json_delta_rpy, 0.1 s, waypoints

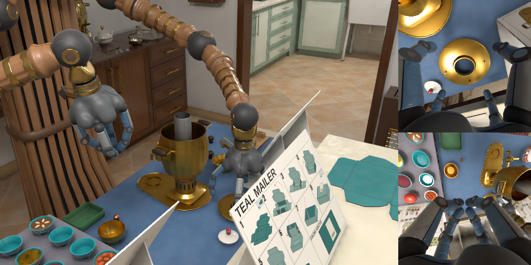R 606 -316 1040, 0 26 -97, 72 67 18, 13, tips 0 -16 179, 17 0 179, 0 17 179, -16 0 179. L 810 21 761, 0 0 -100, -35 94 0, 169, tips 0 95 179, 95 0 179, 0 -94 179, -94 0 179. Base. Camera 1270 -900 1504, -50 74 -45, 83 55 -2

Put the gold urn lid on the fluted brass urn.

{"right": {"position": {"x": 0.2, "y": 0.9, "z": 0.1}, "rotation": {"roll": 0.0, "pitch": -0.1, "yaw": -0.1}, "thumb": {"thumb_x": 0.0, "thumb_y": -0.2, "thumb_z": -0.7}, "index": {"index_x": -0.1, "index_y": 0.0, "index_z": 0.0}, "middle": {"middle_x": 0.0, "middle_y": -0.1, "middle_z": 0.0}, "ring": {"ring_x": 0.3, "ring_y": 0.0, "ring_z": 0.1}}, "left": {"position": {"x": 0.0, "y": 0.8, "z": -1.9}, "rotation": {"roll": 0.0, "pitch": -0.2, "yaw": 0.3}, "thumb": {"thumb_x": 0.0, "thumb_y": 0.2, "thumb_z": 0.0}, "index": {"index_x": 0.3, "index_y": 0.0, "index_z": -0.1}, "middle": {"middle_x": 0.0, "middle_y": -0.4, "middle_z": -0.1}, "ring": {"ring_x": -0.4, "ring_y": 0.0, "ring_z": -0.1}}}
